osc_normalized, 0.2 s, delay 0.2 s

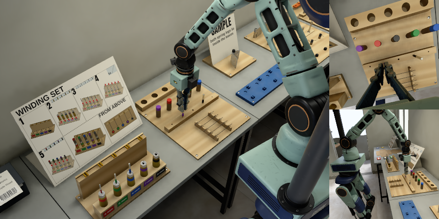R 506 58 78, 1 -1 -100, 18 -98 1, 6. Base. Camera -303 677 1049, 60 -39 -70, -54 -84 1

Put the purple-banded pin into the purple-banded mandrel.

[-0.025, 0.040, 0.170, 0.000, 0.000, 0.000, 1.00, 0.000, 0.000, 0.000]
